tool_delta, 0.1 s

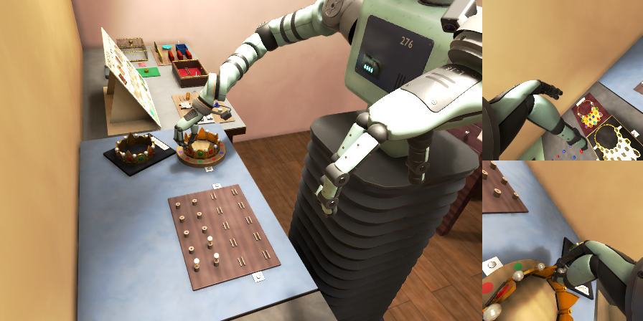R -138 595 848, -8 100 0, -86 -6 -51, 3, tips 13 29 105, 20 45 105, 5 44 105. L 128 189 219, 0 100 0, 94 0 35, 81, tips 13 10 103, 18 -89 104, 3 -90 105. Base. Camera 651, 3 61 79, 100 -6 0

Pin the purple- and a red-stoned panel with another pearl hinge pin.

R500500500500500500505t500497500i500503500m500503500 L500500500500500500500 B500500500
